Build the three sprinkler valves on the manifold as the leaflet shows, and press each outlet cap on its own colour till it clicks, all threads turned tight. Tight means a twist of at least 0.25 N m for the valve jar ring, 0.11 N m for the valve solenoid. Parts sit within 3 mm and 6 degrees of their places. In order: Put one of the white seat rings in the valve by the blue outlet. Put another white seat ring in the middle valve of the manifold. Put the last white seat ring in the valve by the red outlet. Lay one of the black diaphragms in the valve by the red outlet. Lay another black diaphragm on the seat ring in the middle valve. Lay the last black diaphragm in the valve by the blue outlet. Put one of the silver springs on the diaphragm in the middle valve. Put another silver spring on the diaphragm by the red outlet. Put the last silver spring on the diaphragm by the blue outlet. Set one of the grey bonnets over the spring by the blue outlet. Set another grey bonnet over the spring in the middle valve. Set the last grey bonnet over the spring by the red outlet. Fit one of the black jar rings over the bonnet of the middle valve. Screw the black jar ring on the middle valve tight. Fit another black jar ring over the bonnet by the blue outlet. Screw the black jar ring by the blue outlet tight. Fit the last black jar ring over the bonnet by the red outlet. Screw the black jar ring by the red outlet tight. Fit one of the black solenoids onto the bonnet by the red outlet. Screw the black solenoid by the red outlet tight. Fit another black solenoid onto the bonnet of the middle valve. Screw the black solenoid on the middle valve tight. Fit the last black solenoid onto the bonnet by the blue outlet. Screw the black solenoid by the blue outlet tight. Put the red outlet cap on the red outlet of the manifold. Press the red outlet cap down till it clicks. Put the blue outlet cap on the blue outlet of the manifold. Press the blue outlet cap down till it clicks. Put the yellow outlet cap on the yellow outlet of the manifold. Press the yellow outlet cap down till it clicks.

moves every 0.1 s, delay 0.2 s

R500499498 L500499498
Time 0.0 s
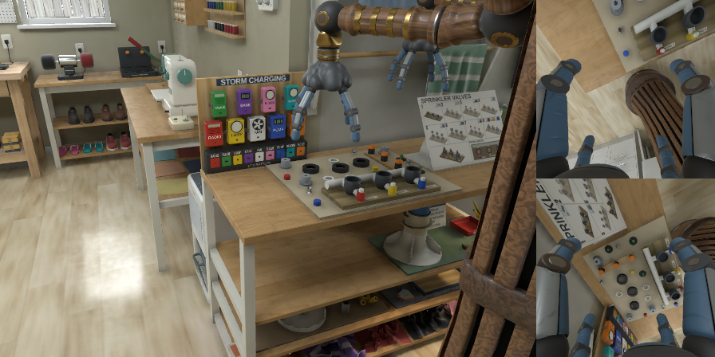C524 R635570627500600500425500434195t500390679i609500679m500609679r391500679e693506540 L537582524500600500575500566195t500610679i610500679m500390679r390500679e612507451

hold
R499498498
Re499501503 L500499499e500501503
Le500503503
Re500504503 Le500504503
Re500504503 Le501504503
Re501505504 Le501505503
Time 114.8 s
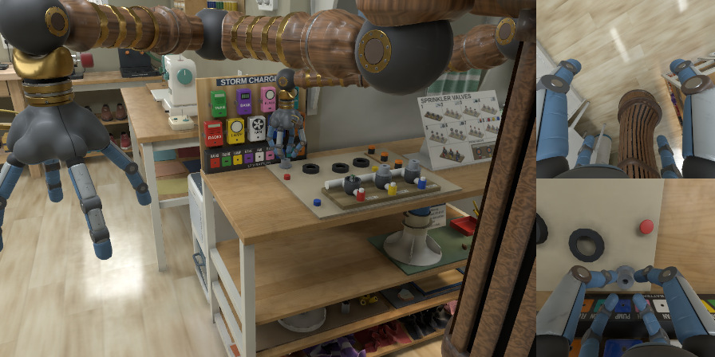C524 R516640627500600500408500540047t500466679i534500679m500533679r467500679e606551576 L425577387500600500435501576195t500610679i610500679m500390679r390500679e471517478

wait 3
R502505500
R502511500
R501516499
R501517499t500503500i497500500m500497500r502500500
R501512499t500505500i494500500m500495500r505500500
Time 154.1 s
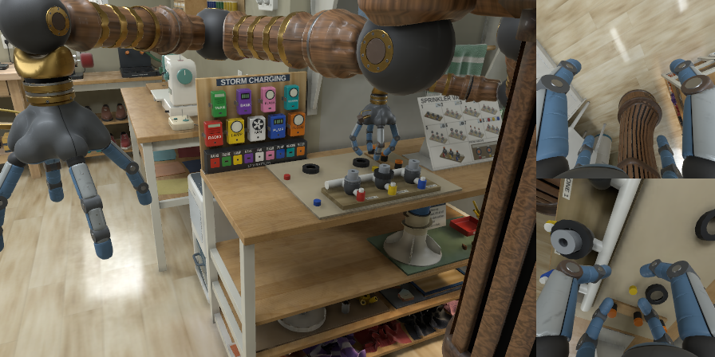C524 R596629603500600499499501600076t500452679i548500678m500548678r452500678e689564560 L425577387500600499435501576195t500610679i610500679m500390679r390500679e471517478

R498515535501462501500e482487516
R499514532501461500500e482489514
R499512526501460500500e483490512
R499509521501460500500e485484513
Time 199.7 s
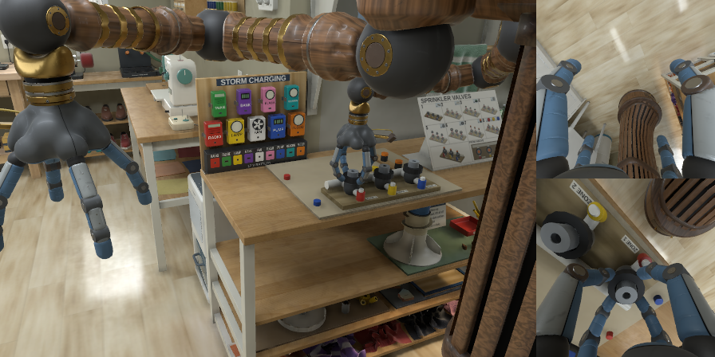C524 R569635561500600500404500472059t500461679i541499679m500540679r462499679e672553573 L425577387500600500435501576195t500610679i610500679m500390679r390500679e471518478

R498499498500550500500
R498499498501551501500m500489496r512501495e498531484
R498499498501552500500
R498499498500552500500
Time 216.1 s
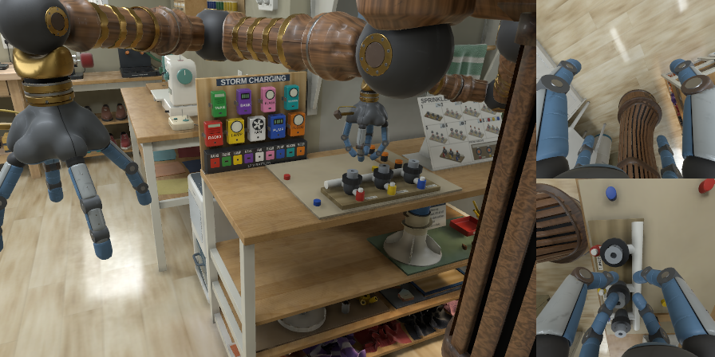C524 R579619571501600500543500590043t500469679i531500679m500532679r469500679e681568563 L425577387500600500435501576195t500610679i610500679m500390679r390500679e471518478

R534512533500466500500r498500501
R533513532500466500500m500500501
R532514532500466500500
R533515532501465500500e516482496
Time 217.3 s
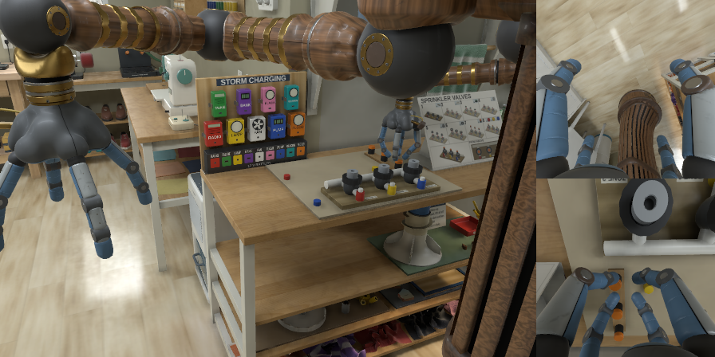C524 R623637616500600499407501535039t500471679i529500679m500529679r471500679e706545557 L425577387500600499435501576195t500610679i610500679m500390679r390500679e471518478

R504499503501485500500
R502499501501492500500
R501499500500497500500
R500499499e496498504
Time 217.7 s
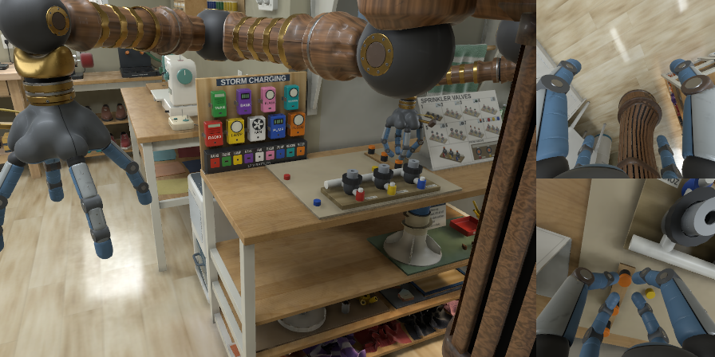C524 R626637619500600500400500506039t500471679i529500679m500529679r471500679e707542557 L425577387500600499435501576195t500610679i610500679m500390679r390500679e471518478

Re496498504
hold
hold
hold
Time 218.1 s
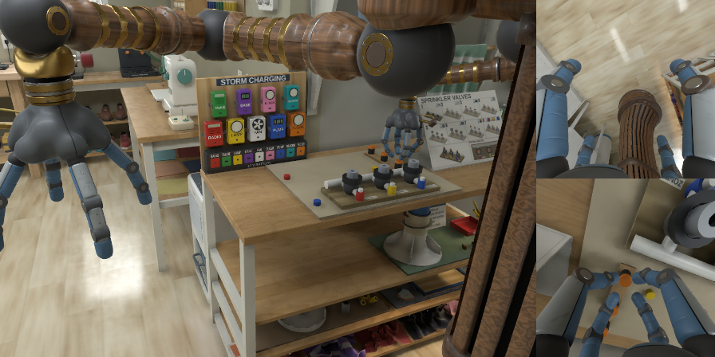C524 R626637620500600500400500505039t500471679i529500679m500529679r471500679e707541557 L425577387500600499435501576195t500610679i610500679m500390679r390500679e471518478

hold
hold
R499498498
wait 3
R500505499
R500511499
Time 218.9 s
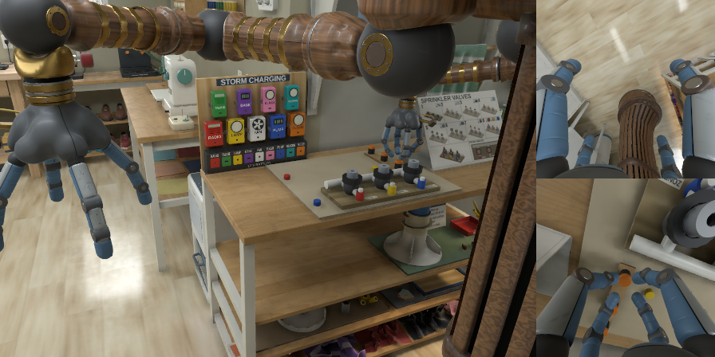C524 R626637619500600500400500505039t500471679i529500679m500529679r471500679e707541557 L425577387500600499435501576195t500610679i610500679m500390679r390500679e471518478

R500516498
R500516498t500504500i497500500m500497500r503500500
R500512499t500506500i495500500m500495500r505500500
R500506499t500506500m500494500r505500500
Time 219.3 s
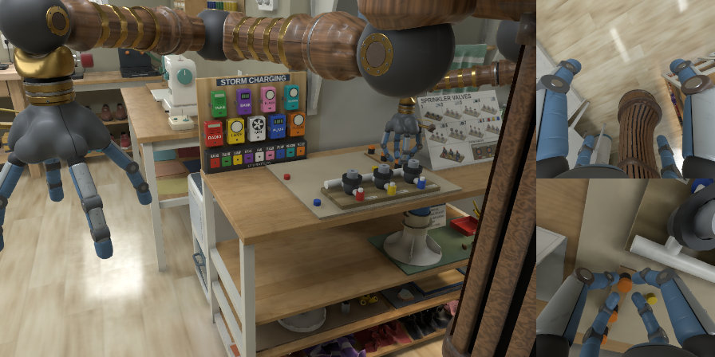C524 R626643619500600500400500505039t500471679i529500679m500529679r471500679e706544557 L425577387500600499435501576195t500610679i610500679m500390679r390500679e471518478

Rt500506500i495500500m500494500r505500500
R500500498t500506500i495500500m500494500r505500500
Rt500501500i495500500m500494500r506500500
Rt500500499i494500500m500499499r501500499
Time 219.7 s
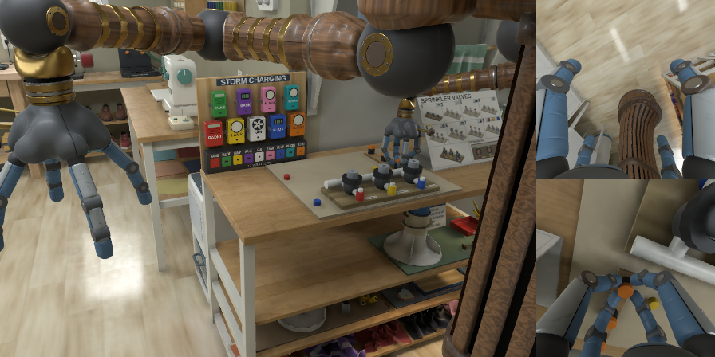C524 R626646619500600500400500505026t500478680i523500679m500523679r476500679e705547557 L425577387500600499435501576195t500610679i610500679m500390679r390500679e471518478

Rt500505498i497500499m500495498r504500498
Rt500510496i492500495m500490495r509500495
R500499499t500513494i488500492m500485492r515500492
Rt500510495i490499494m500487493r513500494
R499497499
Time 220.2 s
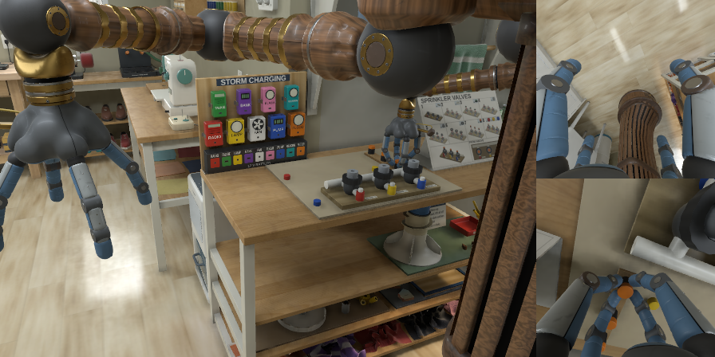C524 R626646619500600500400500505023t500479680i521500679m500522680r477500679e705547557 L425577387500600499435501576195t500610679i610500679m500390679r390500679e471518478

R499493499t500509496r512500495
R498488497500494500500e499490504
R496484495500484500500
R491482489500473500500t500510495i488500494m499486493r513500493
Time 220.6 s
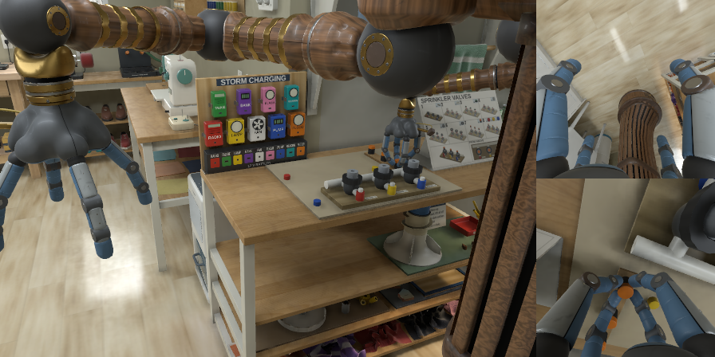C524 R626645620500600500400500505022t500480679i520500679m501522679r478500679e705546557 L425577387500600499435501576195t500610679i610500679m500390679r390500679e471518478

R483482482500465500500t500511494i487500493m499485492r514500492
R477481475500460500500t500512493i485500492m499483491r516499491e494482510
R472480470500459500500t500512494e492479512
R469479467500459500500r515499492e489480513
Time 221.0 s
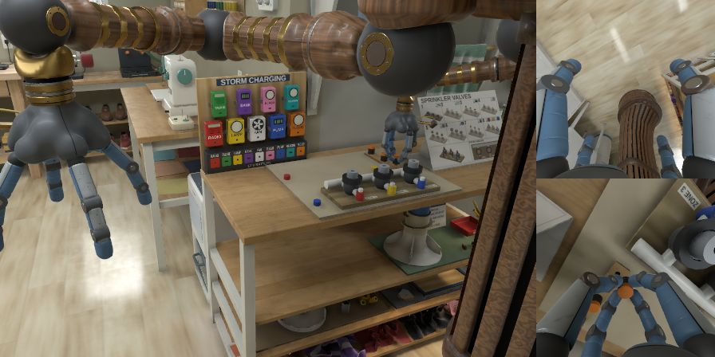C524 R622638615500600500406500467022t500480680i520500679m501521679r478500679e706540559 L425577387500600499435501576195t500610679i610500679m500390679r390500679e471518478

R467480466500459500500
R467482466499459500500
R467483466499459500500
R467483466500459500500e479486516
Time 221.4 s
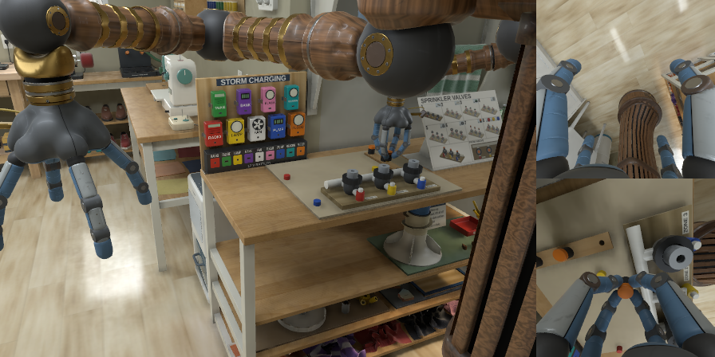C524 R608630601500600501444501417022t500480679i520500679m501521679r478500679e702531563 L425577387500600499435501576195t500610679i610500679m500390679r390500679e471518478

R467484465500459500500e476485517
R467486465499459500500e474488517
R467487465499459500500e471490517
R466488464499459501500e467489517
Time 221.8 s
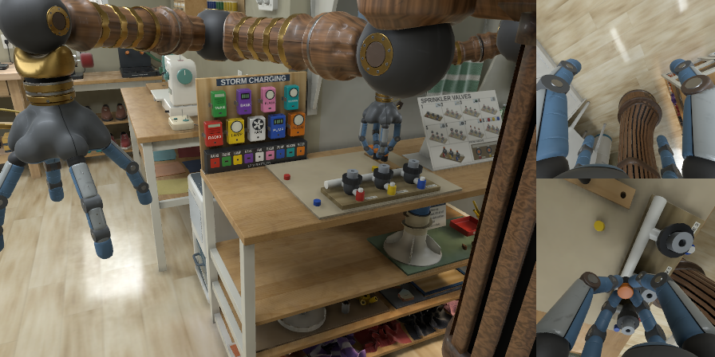C524 R594623586500600501505501400022t500480679i520500679m501521679r478500679e693524570 L425577387500600499435501576195t500610679i610500679m500390679r390500679e471518478

R466490464499459501500
R469493468499459500500
R474497473500459500500m498483491
R481499480500462501500
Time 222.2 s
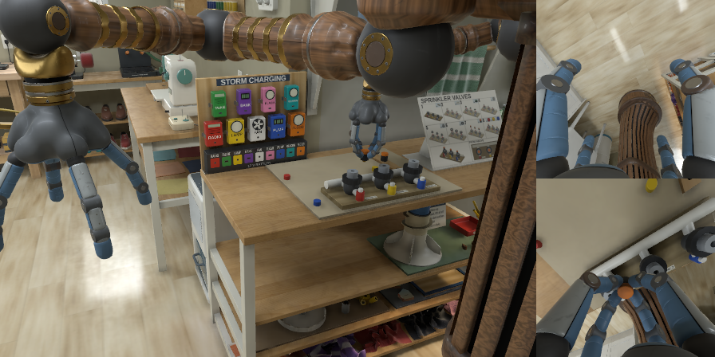C524 R579618571500600500564500423022t500480679i520500679m501521679r478500679e679519577 L425577387500600499435501576195t500610679i610500679m500390679r390500679e471518478

R488500486499467501500
R493500491499475500500e486494505
R496500494500484500500
R498500497500491500500
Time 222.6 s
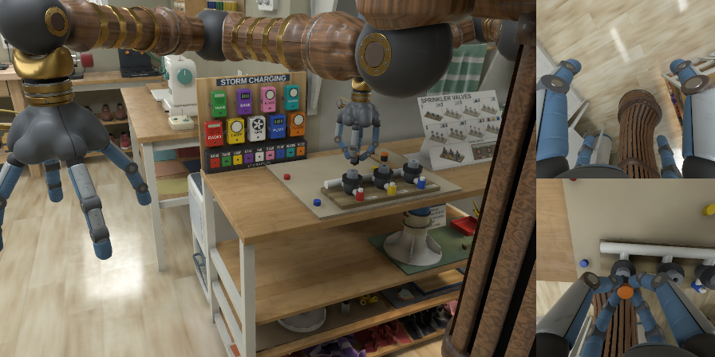C524 R570617562500600500596500472022t500480679i520500679m500521679r478500679e668517581 L425577387500600499435501576195t500610679i610500679m500390679r390500679e471518478

hold
Rt500509496i490500495m498488494r511499495
hold
hold
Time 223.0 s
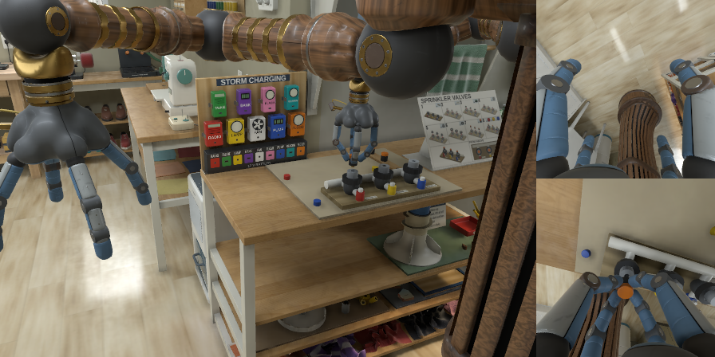C524 R568618560500600500599500488022t500480679i520500679m500521679r478500679e665516582 L425577387500600500435501576195t500610679i610500679m500390679r390500679e471518478

hold
hold
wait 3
R502504500
R503509501
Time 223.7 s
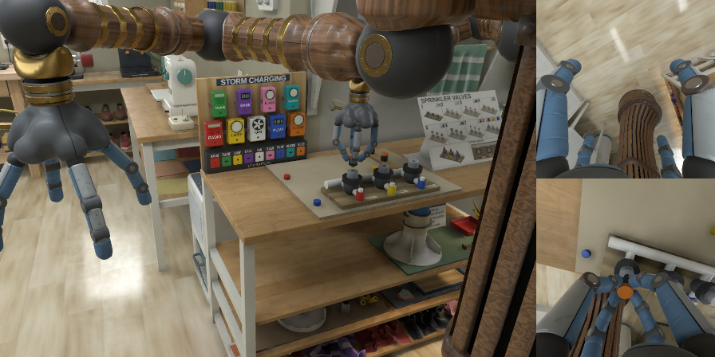C524 R568618560500600500599500488022t500480680i520501679m500522679r478500679e665516582 L425577387500600500435501576195t500610679i610500679m500390679r390500679e471518478

R502509500
R501507500
R500505500
R500503499
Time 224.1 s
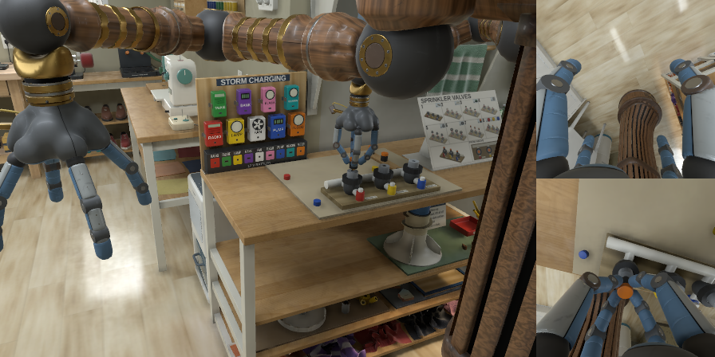C524 R569621561500600499599500488022t500480680i520501679m500522679r478500679e666518582 L425577387500600500435501576195t500610679i610500679m500390679r390500679e471518478

hold
Rt500511494i488499493m500486493r514500493
Rt500512493i486499492m500484492r515500492
Rr516500492
R501501499500503500500t500512494
R501500499500521500500
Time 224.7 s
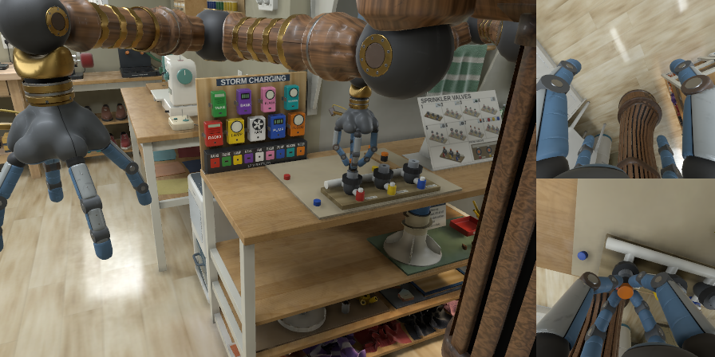C524 R569622561500600500599500488022t500480680i520501678m500521679r478500679e666519582 L425577387500600500435501576195t500610679i610500679m500390679r390500679e471518478

R501500499500539500500m499484492
R501501499501547500500
R501501499501549500500e503516498
R500501499500549500500
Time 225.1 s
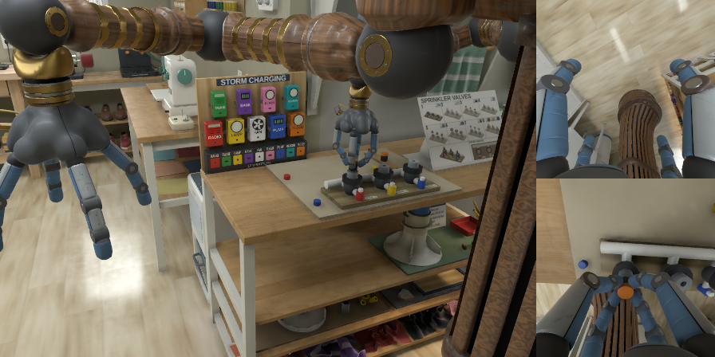C524 R569622561500600499594500466022t500480679i520500678m500521679r478500679e667522582 L425577387500600500435501576195t500610679i610500679m500390679r390500679e471518478

R500501499500548500500
R500500499501548500500
R500501499501549500500
R500501499500549500500e501520496
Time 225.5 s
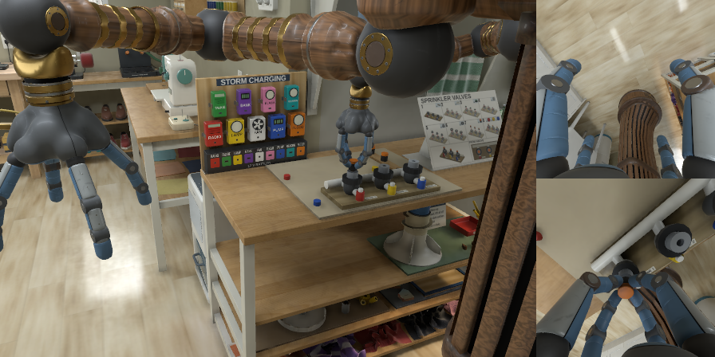C524 R569623561500600500538500408022t500480679i520500678m501521679r479500679e669530580 L425577387500600500435501576195t500610679i610500679m500390679r390500679e471518478

R500500499500549500500
R500500499500549500500
R500501499500548500500m498484492r514498493
R500500499500548500500e498520495
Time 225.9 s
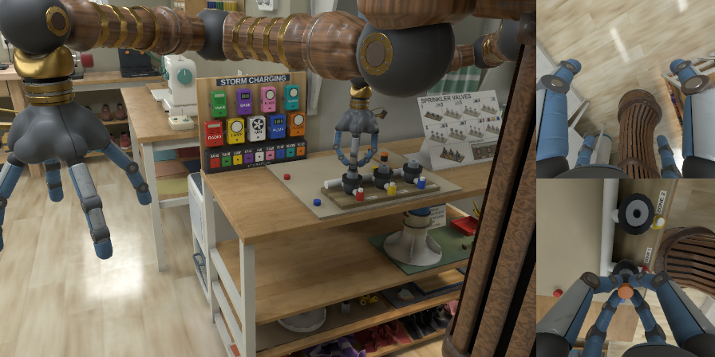C524 R569623561500600500474500403022t500480679i521500678m501521679r479500679e671539578 L425577387500600500435501576195t500610679i610500679m500390679r390500679e471518478

R500500499500549500500
R500501500500549500500
R500500500500548499500
R500500500500548499500
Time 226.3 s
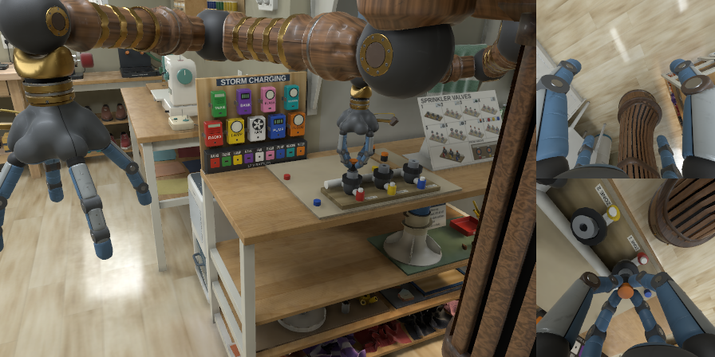C524 R569623561500600500411500455022t500480679i521500678m501521679r479500679e672548575 L425577387500600500435501576195t500610679i610500679m500390679r390500679e471518478

R500500500501549500500e497524491
R500500500501550500500
R500500500500551500500
R500500500500551500500e496527487
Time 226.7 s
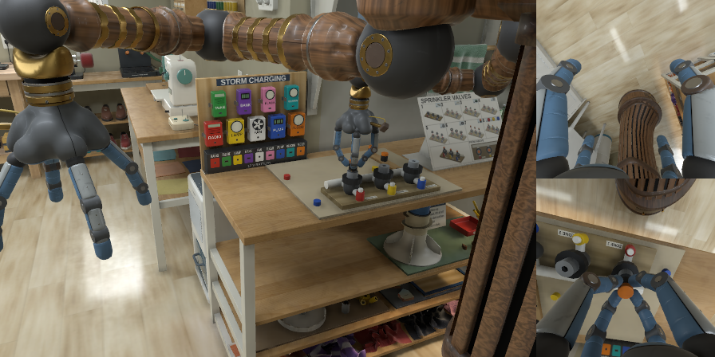C524 R569623561500600500404500528022t500480680i521500678m501521679r479500679e672559571 L425577387500600500435501576195t500610679i610500679m500390679r390500679e471518478

R501500500500550500500
R501500500500550500500i485501492m497485492
R501500500501551500500e492528485
R501500500501552500500
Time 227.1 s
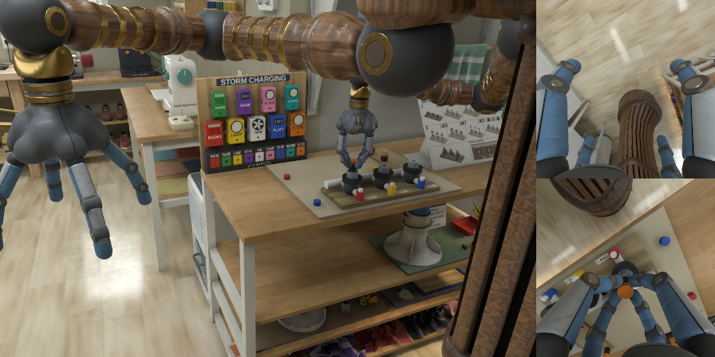C524 R569623561500600499452501587022t500480680i521500678m501521679r479500679e671572565 L425577387500600500435501576195t500610679i610500679m500390679r390500679e471518478

R501500500500551500500
R501500500500549500500e488527482
R501500499501547500500i486501493m498485493e490520486
R501500499501535499500t500506497i493500497m499493497r507499497e494508494
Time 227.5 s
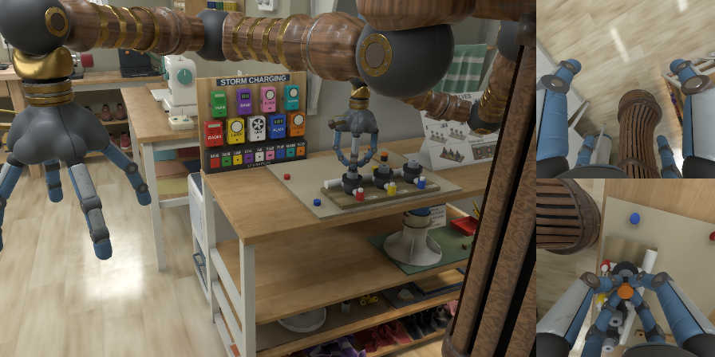C524 R569623561500600499528501596022t500479680i520500678m500521679r479499679e668586556 L425577387500600500435501576195t500610679i610500679m500390679r390500679e471518478

R501500499500517500500t500499500i500499500m501500500r501500500e499496503
R501500499500497500500i501500500m500501500r499500500e506482514
R501500499500480500500t500499500i502500500m500502500r498500500e508476519
R501501499500472500500t500498499i502500499m499502499r498500499
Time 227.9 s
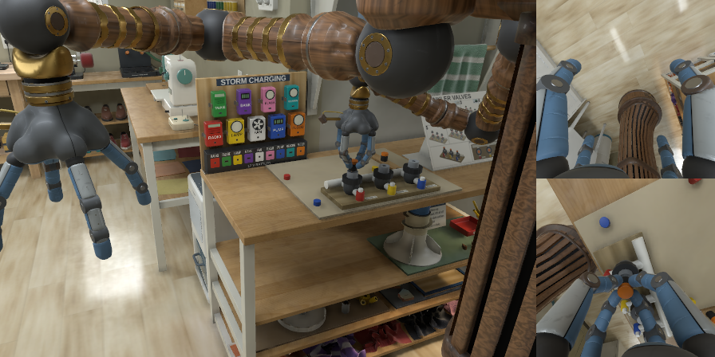C524 R569623561500600499572500569023t500479680i521500679m500522679r478500679e666590553 L425577387500600500435501576195t500610679i610500679m500390679r390500679e471518478

R500500499500469500500t500497499i503500499m500503499r497500499
R500499499500463500500t500494499i506500500m500505500r495500500e505477515
R501499499500455501500t500496499m500504500r496501500
R501499499500451501500i502500500e506470517
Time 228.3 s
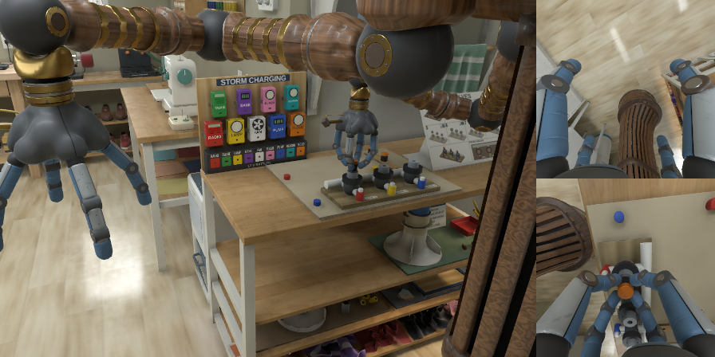C524 R569623561501600500542500591029t500476679i524500678m500524679r476499679e669581559 L425577387500600500435501576195t500610679i610500679m500390679r390500679e471518478

R501499499499450500500
R500498500499450500500i499500500
R500499500500450500500e501472514
R501499499500450500500
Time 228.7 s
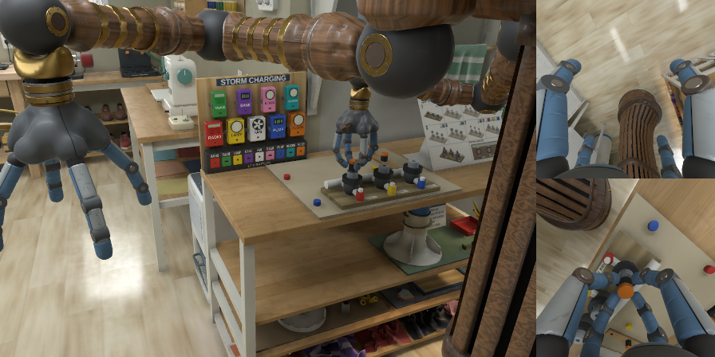C524 R569623561500600500480500598036t500472678i528500679m500528679r472500679e672568567 L425577387500600500435501576195t500610679i610500679m500390679r390500679e471518478

R501499499500451500500
R501499499499452500500e499475511
R500499499500452500500
R500499499500452500500
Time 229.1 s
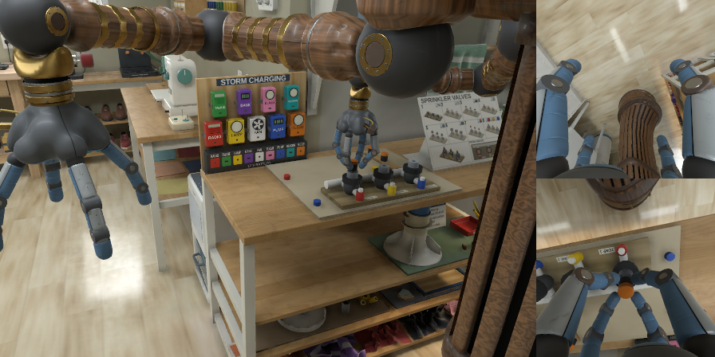C524 R569623561501600500417500556036t500472678i527500679m500528679r472500679e672556572 L425577387500600500435501576195t500610679i610500679m500390679r390500679e471518478

R501499499500452500500
R501498499500452500500e497476508
R501499499499452500500
R500499500499452500500
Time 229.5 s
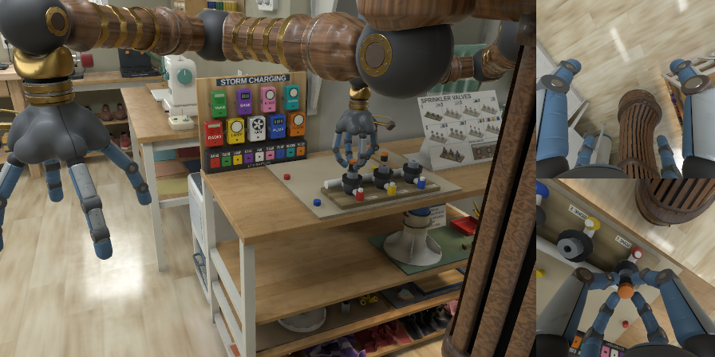C524 R569623561500600501403501475036t500472678i527500679m500528679r472500679e672546576 L425577387500600500435501576195t500610679i610500679m500390679r390500679e471518478

R500499499500452500500
R500499499500452501500e495480505
R501499499500452501500
R501499499500452500500
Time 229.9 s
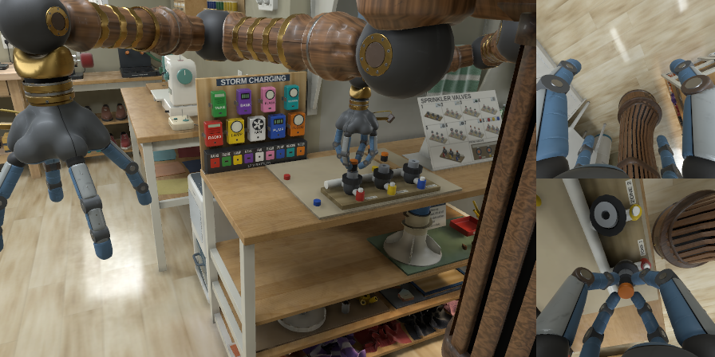C524 R569623561500600500446500416036t500472678i527500679m500528679r472500679e670536579 L425577387500600500435501576195t500610679i610500679m500390679r390500679e471518478

R500499499500452500500
R500499499500452500500e493480505
R501499499500452500500t500504500i496500500m500495500r504500500
R501498499500452500500
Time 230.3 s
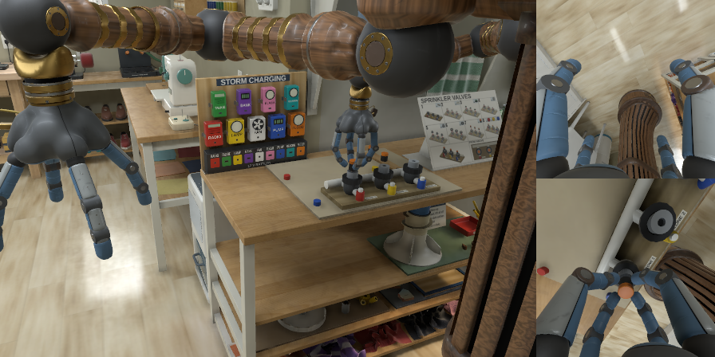C524 R569623561500600500517500402036t500472678i527500679m500528679r472500679e668528581 L425577387500600500435501576195t500610679i610500679m500390679r390500679e471518478

R501499499500456501500t500504500i495500500m500495500r505500500
R501499499500473501500t500504500i495500500m500495500r505500500
R500499499500494500500t500504500i495500500m500495500r505500500
R500499499500520500500t500502501i499500500m500494500r505500500e499506500
